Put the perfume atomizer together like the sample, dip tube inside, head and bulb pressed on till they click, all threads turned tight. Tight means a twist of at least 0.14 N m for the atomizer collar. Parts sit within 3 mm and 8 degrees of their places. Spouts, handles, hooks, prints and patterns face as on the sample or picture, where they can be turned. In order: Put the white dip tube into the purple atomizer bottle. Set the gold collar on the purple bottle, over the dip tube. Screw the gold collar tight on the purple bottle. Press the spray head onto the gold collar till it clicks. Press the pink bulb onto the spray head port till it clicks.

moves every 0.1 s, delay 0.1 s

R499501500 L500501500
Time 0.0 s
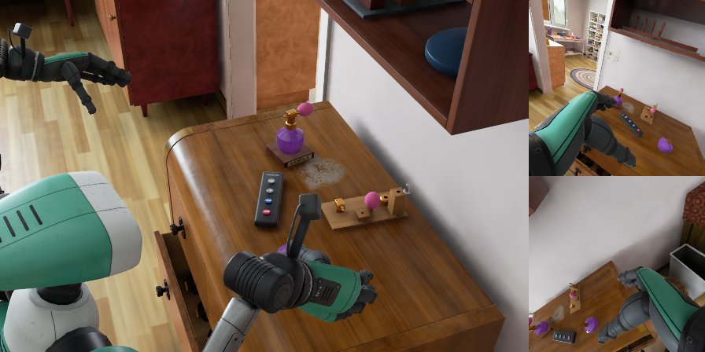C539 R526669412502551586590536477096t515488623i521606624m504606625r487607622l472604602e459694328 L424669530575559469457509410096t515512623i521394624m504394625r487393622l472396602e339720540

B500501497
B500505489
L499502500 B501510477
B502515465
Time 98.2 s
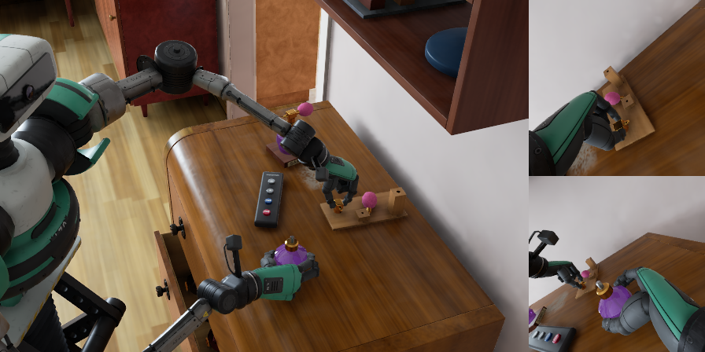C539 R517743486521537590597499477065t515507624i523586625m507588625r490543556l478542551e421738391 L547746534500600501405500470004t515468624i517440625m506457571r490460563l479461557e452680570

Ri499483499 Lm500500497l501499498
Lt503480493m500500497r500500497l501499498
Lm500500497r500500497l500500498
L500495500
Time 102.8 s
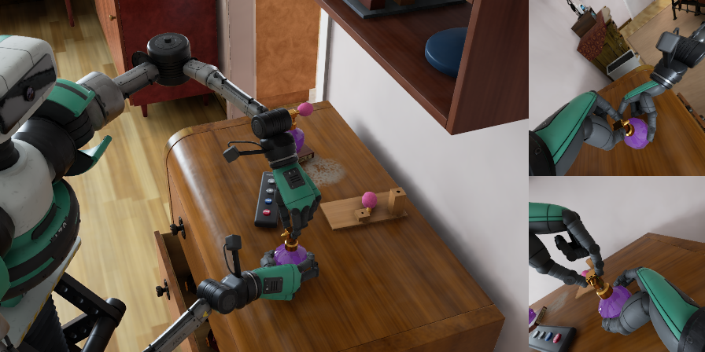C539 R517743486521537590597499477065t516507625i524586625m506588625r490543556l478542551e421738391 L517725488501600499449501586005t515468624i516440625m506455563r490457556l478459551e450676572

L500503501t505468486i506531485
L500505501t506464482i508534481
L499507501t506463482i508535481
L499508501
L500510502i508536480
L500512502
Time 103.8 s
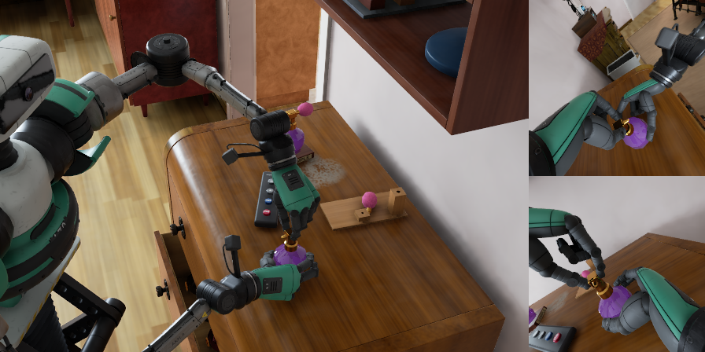C539 R517743486522537590597499477065t515507625i523586625m506588625r490543556l478542551e421738391 L517726488502600499449502586004t516467624i516440625m506455563r490457556l478459551e450676572

hold
Rt502534494 L500509501
L500506501
L500504501
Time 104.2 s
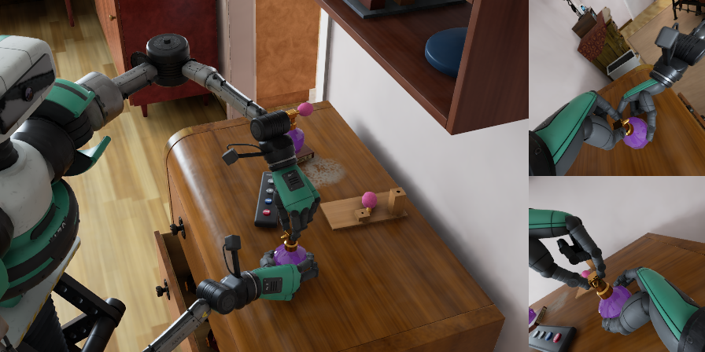C539 R517743486522537590597499477065t515507625i523586625m506588625r490543556l478542551e421738391 L517726488502600499449502586004t516466624i516440625m506455563r490457556l478459551e450676572

L500502500501500501500
L500502500
L500502500
hold
hold
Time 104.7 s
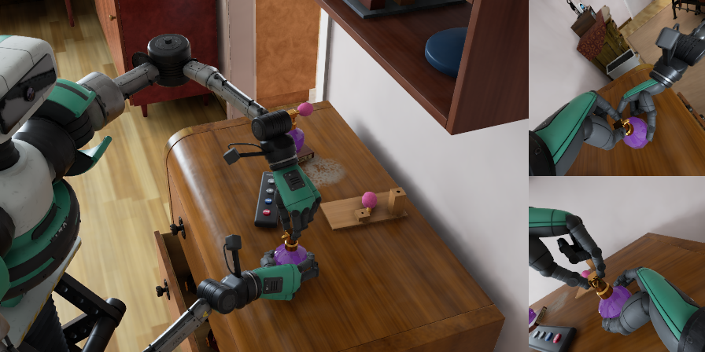C539 R517743486522537590597499477065t515507625i523586625m506588625r490543556l478542551e421738391 L517726488501600500449501586004t516467624i516440625m506455563r490457556l478459551e450676572

L500500500
L500499500
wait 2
Rt500518499i500491500m500492499 Lt502480493i504520492
Rt500499500i500499500m500499500 Lt500499500i500501500
Ri500501500m500501500 L499499500t500501500i500499500
Rt500499500i500502500m500502500 Lt500501500i499499500
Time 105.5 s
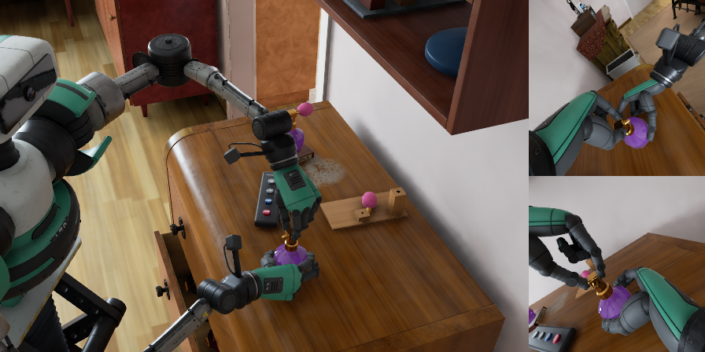C539 R517743486522537590597499477067t515505625i524586625m506588625r490543556l478542551e421738391 L517726488501600500449500586006t516468624i516439626m506455563r490457556l478459551e450676572

Rt500499500i500503500m500503500 Lt499501499i499499499
Rt500499500i500503500m500503500 Lt500502499i500498499
Rt500493500i500508500m500508500r500499502l500498503 Lt499508500i499492500m500500502r500502503l500500502
Rt500489500i500511500m500511500r500498506l500499503 Lt499511501i499486500m500501507r500503504l500501503
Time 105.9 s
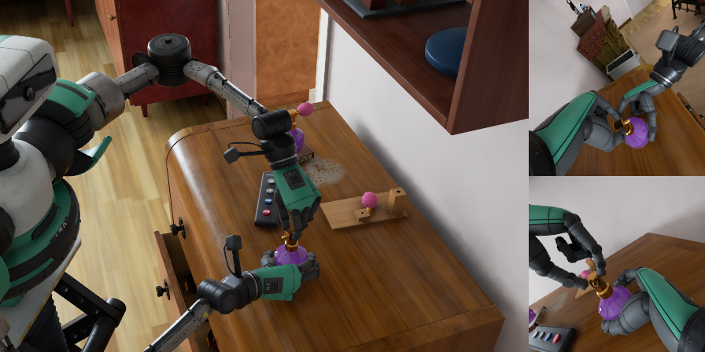C539 R517743486521537590597499477072t515503624i524590625m506591625r490543556l478542551e421738391 L517725488501600500449500586009t516470623i515436625m506455563r490457556l478459551e450676572

Rt500491500m500508500r500499505l501498506 Li499491500m500500507r500502507l501502506
Rt500496500m500503500r500499503l500499504 Li500496500m500500506l500501503
Rr500500502l500500503 Lm500500505r500500504
Rt500501500r500500502l500500502 Ll500500502
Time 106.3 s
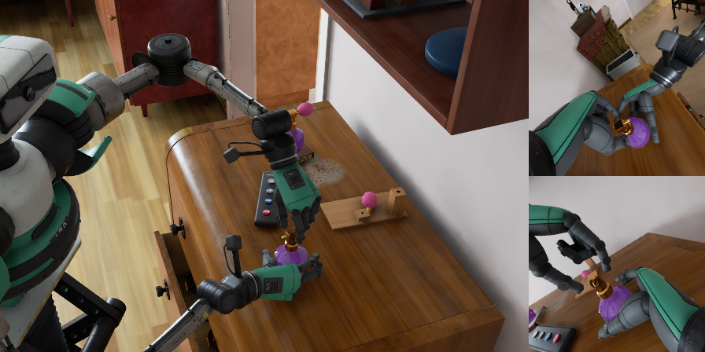C539 R517743486521537590597499477092t515493625i524600625m506600625r490541562l478540556e422738391 L517725488501600500449500586025t515480625i515425625m506456571r490460563l478460556e450676572

Rr500500502 Lr500500502
Rr500500502 Lr500500502
R499498494r500500502l501500501 L500495500m500500501l501500502
R496493485 L500485500
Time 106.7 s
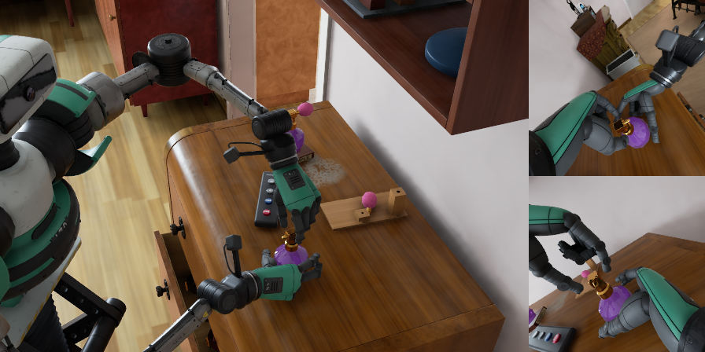C539 R517743486521537590597499477091t515494625i524600625m506600626r490541564l478540558e422738391 L517725488500600500449500586025t515481625i515425625m507456574r490460566l478460558e450676572

R495488476r500499501 L500478499
R493485472r500499501l500499501 L500478499
R494485472 L500484500l500501501
R494487476 L500493500
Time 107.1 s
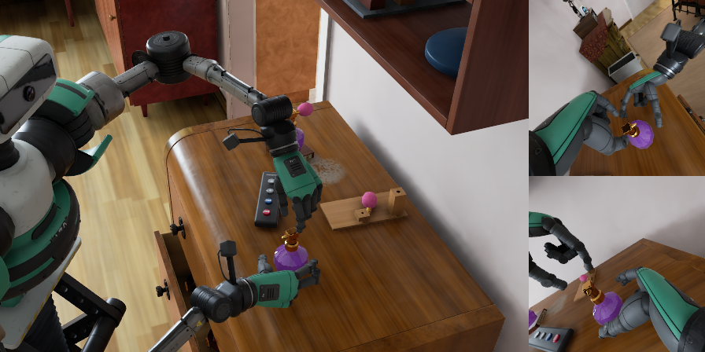C539 R515737476522538590597499477091t515494625i524600625m506600626r490540566l479539559e420737383 L517716488501600500449501586025t515481625i515425625m507456574r490460566l479460559e450674572

R496491484
R498496493
R500500498
hold
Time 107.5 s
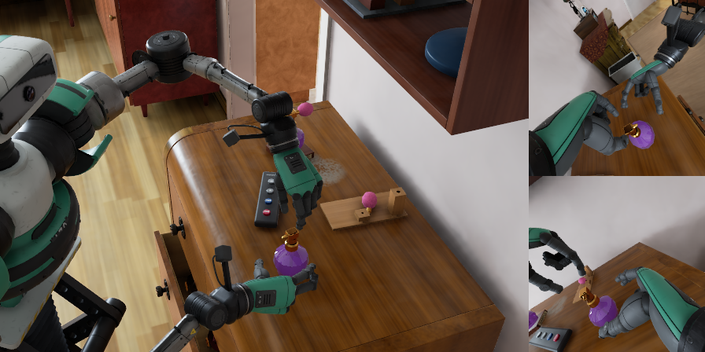C539 R513734470521538590597499477091t515494625i524600625m506600626r490540566l479539560e418734376 L517715488500600500449500586025t515481625i515425625m507456574r490460566l479461560e450674572

hold
Lt500501500i500499500
Lt500508501i501491501m499499511
Lt500519501i502481501m498490532
Lt500526499i505477500m497464547
Lt500524497i507480498m500443538
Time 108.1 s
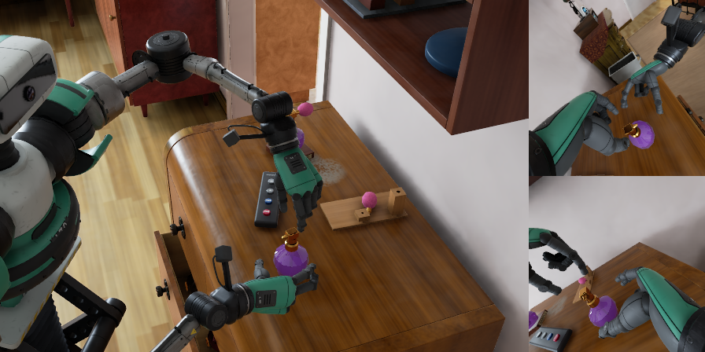C539 R513734470521538590597499477091t515494625i524600625m506600626r490540566l479539560e418734376 L517715488500600500449500586038t515489626i516416627m506456588r490460566l479461560e450674572

Li507487497m502449518
Lm503470502
Li502497499m501488499
Lm500496500
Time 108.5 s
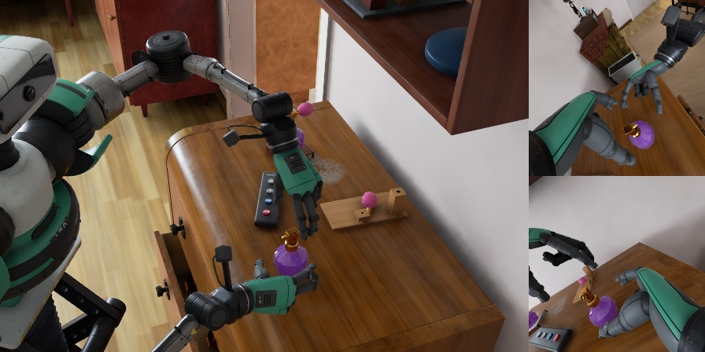C539 R513734470521538590597499477091t515494625i524600625m506600626r490540566l479539560e418734376 L517715488500600500449500586096t515512623i523395624m506398625r490460566l479461560e450674572

Rm500499500
Rt500499500i498502500m499483498
Rt500497499i495504499m499458483
Rt500495499i493505499m500448461
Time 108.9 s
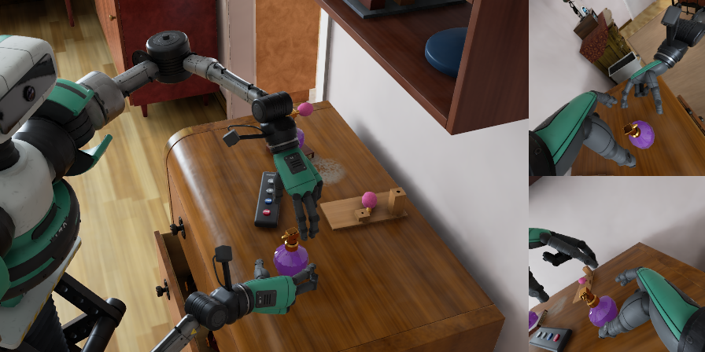C539 R513734470521538590597499477090t515493624i524601625m506596625r490540566l479539560e418734376 L517715488500600500449500586096t515512623i524394624m506394625r490460566l479461560e450674572

Rt500495499i494503499m501464455
Rm501485466
Ri498500500m501497485
Rm500499495
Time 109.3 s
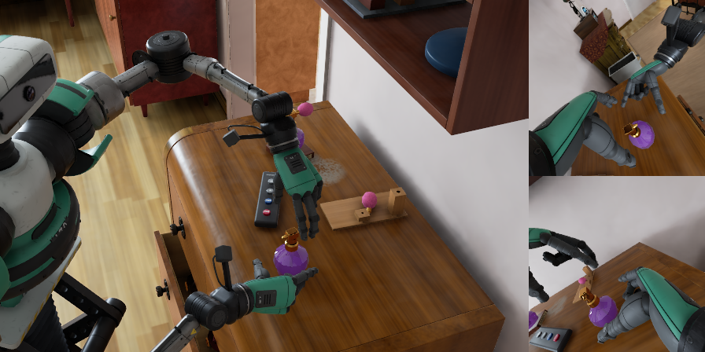C539 R513734470521538590597499477072t515488623i516605624m506545579r490540566l479539560e418734376 L517715488500600500449500586096t515512623i524394624m506394625r490460566l479461560e450674572

hold
R499501501500501500500t500507502i500498501 L500500501500499500500t500492502i500507502m500503500
R497498505500506501500t500513501i500493501 L505494506499497500500t500486502i500513502m500508500
R494494509499513501500t500515501i500489501e492518525 L510489513497494500500t500484501i500515501m500512500
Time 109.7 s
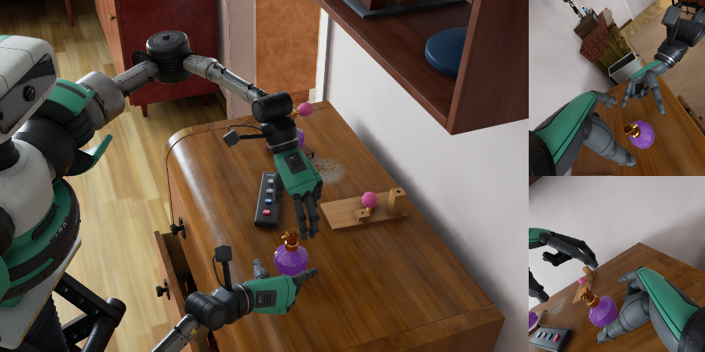C539 R513734470522538590597499477070t515489623i515605624m506544574r490540566l479539560e418735376 L517715488500600500449500586096t515511623i524395624m506394625r490460566l479461560e450674572

R492490512498520501500t500511500i500488501e488524539 L519495525495488501500t500488500i500511500m500512500
R491487514498526502500t500510500i500487500e490523550 L527506536493483501500t500490500i500510500m500512500
R490484516498530502500t500513500i500487500e500514553 L532513542491480501500i500511500m500512500
R490482518498532501500t500513500i500489500e507505555 L534515544491478501500t500493500m500512500
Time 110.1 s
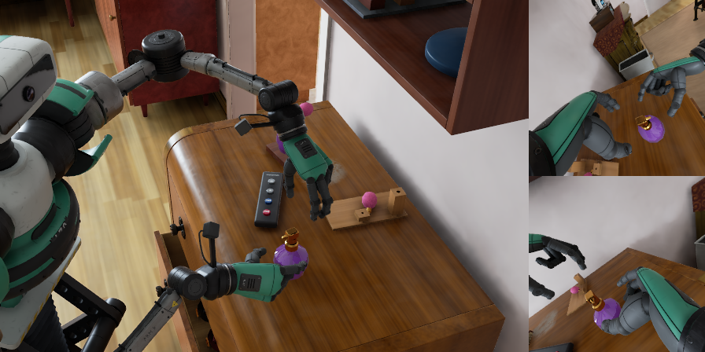C539 R511730474543540581588500453047t515505625i515590626m506544574r490540566l479539560e413744390 L525713498500600493436505577068t515494624i524412626m506409625r490460566l479461560e447675574

R491483517498530501500t500511500i500488500e513498554 L535515544491478501500i500504500m500505500
R491485515499527501500t500501500i500497500e520490544 L535515543491478501500i500501500m500504500
R493488512499521501500t501510498i501487498m500500498r500500498l500500498e524484531 L534516543491478501500i500502500
R495491509499516501500t500501500i500497500m501500500r499500500l501500500e522483522 L534516543491479501500t501490499i499506499m500506499r500500498l500499498
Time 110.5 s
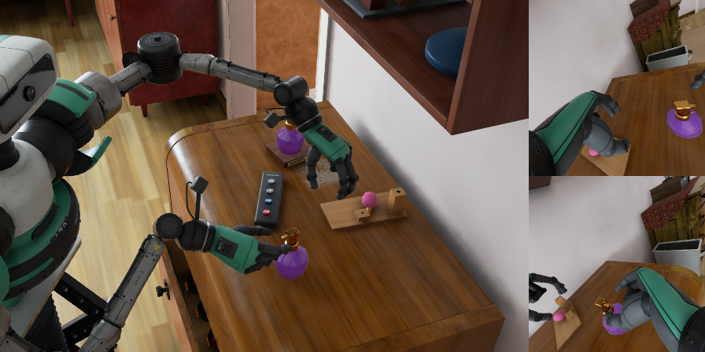C539 R508723480572543555561501421027t515518625i515576625m506544574r490540566l479539560e416744411 L539719516502598480415513551053t515487624i524420626m506419625r490460566l479461560e444678577

R497496505499509501500t500503500i500497500m500500501r500500501e515489513 L534516543491479501500t500498500i500502500m500501500r501500500l500499500
Rt500507499i500493499m500500499r500501500l500501500 L534515542492478501500i500498500r500500501
Rt499501500i499500500m500500501r500500501l500500501 L532515540492479500500t500504500r500500501l501500501
Rt500507499i500494499m500500499r500500499l500500499 L528515535493482500500i500498500e509500493
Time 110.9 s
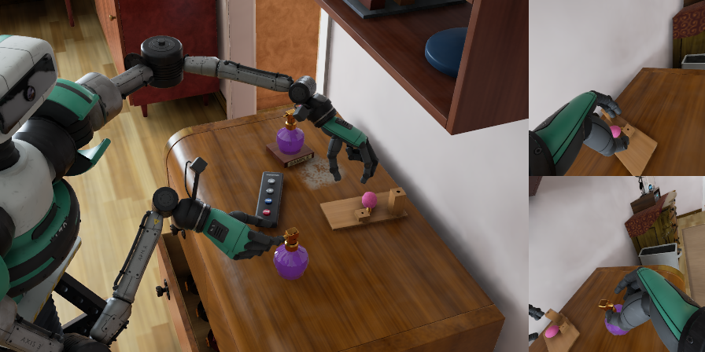C539 R507721482579544543548501412020t515522624i516571625m506543574r490540566l479539559e422740416 L553725534508595469403515520046t515483624i524423626m506422625r490460566l478460559e445680576

Rt499496501i499504501m500500501r500500501l500500501 L520517525495487500500t500501500
Rt500497501 L513517515497492500500
L506513507499496500500
Rt500498500
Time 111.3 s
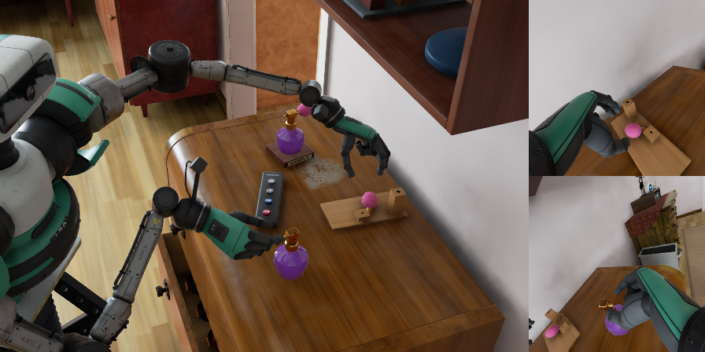C539 R507721482578544544548501412018t515523624i515571625m506543574r490540566l479539560e422740416 L562732546515592463401516500050t515486624i524421625m506421625r490460566l479461560e449681573

Ri500501500 L500501499
hold
hold
hold
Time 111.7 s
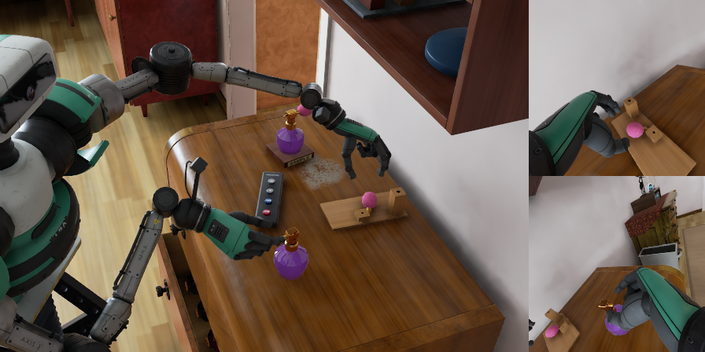C539 R507721482578544544548501412021t515521624i515572625m506543574r490541566l478539560e422740416 L563733546516592463401516498050t515486624i524421625m506421625r490460566l479461560e449682573

R506505503i500499500e509494500 L501509495t500497500i500501500m500501500
R511509506500501499500e516489499 L502518489t500490499i500505499m500505499r500500498l500500498
R516512508e519486499 L503526486t500496500i500502500m500502500r500500499l500501500
R517512508e518485501 L504527486t501489499i500506500m500506499r500500498l500500498
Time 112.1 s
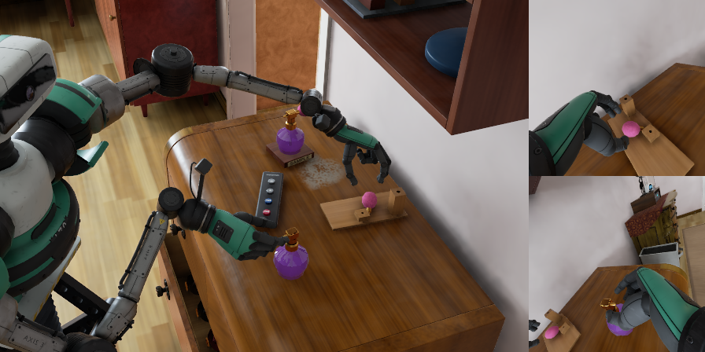C539 R510723483579543543548500412021t515521624i515572625m506543574r490541566l478539560e425738415 L563737543515592463401516498041t515480624i524424625m506424625r490460565l479461559e450683572

R515509507499500500500e515486502 L503524489t500504500i500499500m500499500r500500501l500500501
R510506505e511489502 L502518492i500499500
R505504503500500500500e507493502 L501510497t499507501
hold
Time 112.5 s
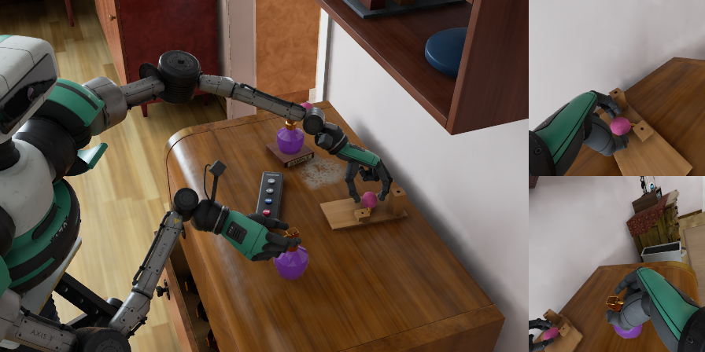C539 R516726486579544542547499412021t515521624i515572625m506543574r490541566l478539560e430733416 L565746539515592463401516498042t515481624i524424625m506424625r490460566l479461559e453686569

hold
hold
Rt500503500i500497500 Lt500495500i500503500m500502501
Rt500505500i500495500 Lt500493500i500505500m500504501
Rt500505500i500495500 Lm500505500
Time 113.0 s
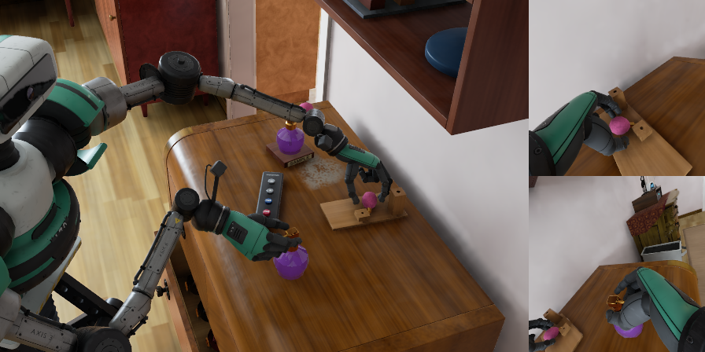C539 R516726486579544542547500412019t515523624i515570626m506543574r490541566l478539560e431733416 L565746539515592463401516498041t515481625i524425625m506424625r490460566l479461560e453686569

Rt500505500i500495500 Lt500495500i500505500m500506500
Rt500504500i500495500 Lt500495500i500505500m500506500
Rt500504500i500495500 Lt500500499i500505500m500501500
Rt500504500i500494500 Li500505500
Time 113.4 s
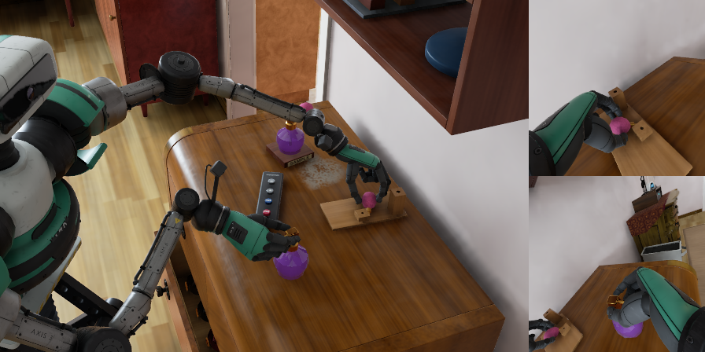C539 R516726486579544542547500412010t515529624i515564626m506543574r490541566l478539560e431733416 L565746539516592463401516498031t515476625i524431625m506429626r490460566l479461560e453686569

Rt500504500i501494500 Lt500493499i500501500m500504499
Rt500504500i500499500 Lt501485497i499504499m500508498r500500498l500500498
Rt500507498i501492497m500500499r500500499l500500499 Lm500507498r500500497l501500497
Rt501514495i502485494m500500497r500500497l501500497 Lt501485496i499506498m500508497
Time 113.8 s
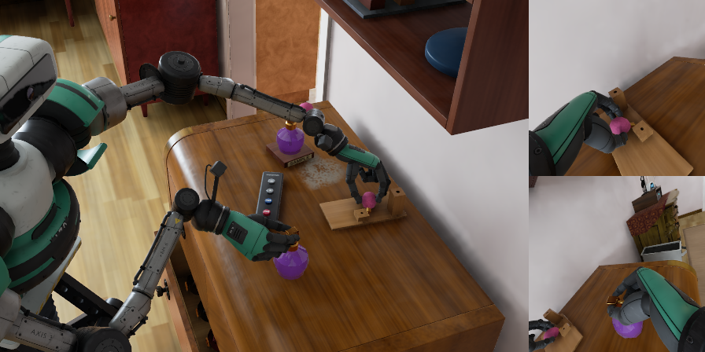C539 R516726486579544542547500412007t515531625i515562626m506543574r490541566l478539560e431733416 L565746539516592463401516498029t515475624i524432626m506430626r490460565l479461559e453686569

Rt502520493i504479492 Lt501485496i499507498r500500497l501499497
Rm500500497r500500497 Lm500509497r500500497
Rm500500497r500500497l501500497 Lt501484496l500500498
Rm500500497r500500497 Lr500500497l500500498
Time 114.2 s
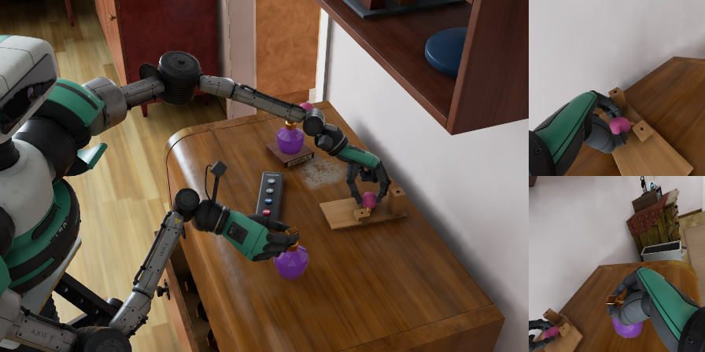C539 R516726486579544542547500412005t515532624i517560626m506544571r490540563l479539557e431733416 L565746539515592463401516498028t515475624i524432625m506430625r490460561l479460555e453686569

Rm500500497r500500497 Ll500500498
Rm500500497r500500497l500500498 Lt501483496i499507498r500499497l500499498
Lm500509497l500499498
Rt502519493m500500497r500501497l500500498 Li499508498m500510497
R499500500 Lt501482495r499499499l500499498
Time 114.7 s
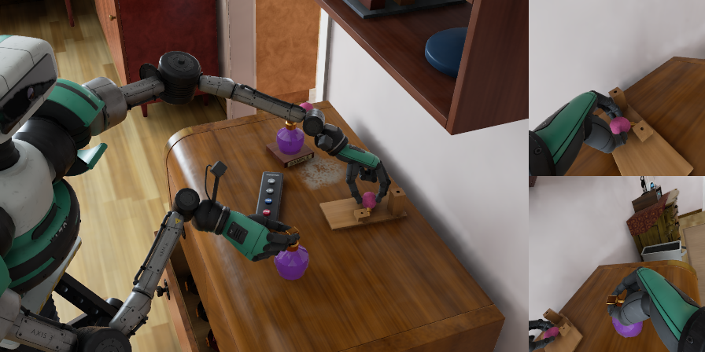C539 R516726486579544542547500412004t515532624i518560626m506544566r490540559l479539553e431733416 L565746539515592463401516498028t515475624i524432625m506430625r490459558l479459552e453686569

R499499501 Lr499499499
Rt503519494m500501498r499501499l500501499 Lt501481495
hold
Lm499511496r500498499
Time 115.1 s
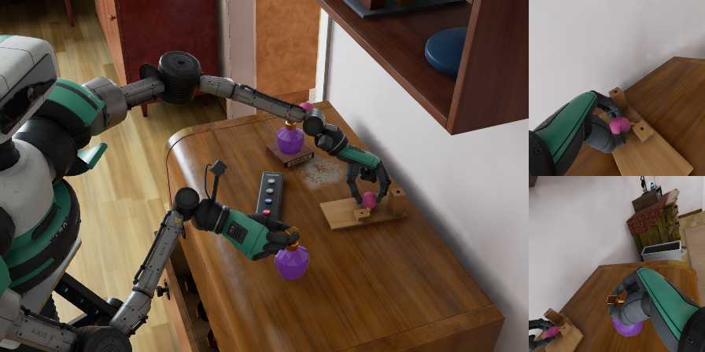C539 R516726487579544542547500412005t515533624i518560626m506544564r490541557l479540552e431733416 L565746539515592463401516498028t515475624i524432625m506430626r490458557l478458551e453686569

Rt504519493r500501499l500501499 Lt501480495i499509498
L501495501t501480494
L501483503
L498472500499503500500
